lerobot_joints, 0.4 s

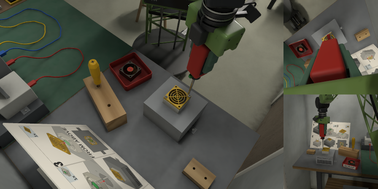R joints -13 27 96 2 57 57, 804 182 1072, -2 2 -100, 70 71 0, 41. Torso joints 559. Camera 1173 131 1472, -52 -13 -85, -26 96 1
{"j1.pos": -13.3, "j2.pos": 27.4, "j3.pos": 96.2, "j4.pos": 1.6, "j5.pos": 57.1, "j6.pos": 57.2, "grip.pos": 40, "t1.pos": 559.4}

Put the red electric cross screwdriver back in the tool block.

{"j1.pos": -8.1, "j2.pos": 27.1, "j3.pos": 94.1, "j4.pos": 1.0, "j5.pos": 59.2, "j6.pos": 52.8, "grip.pos": 31, "t1.pos": 560.5}
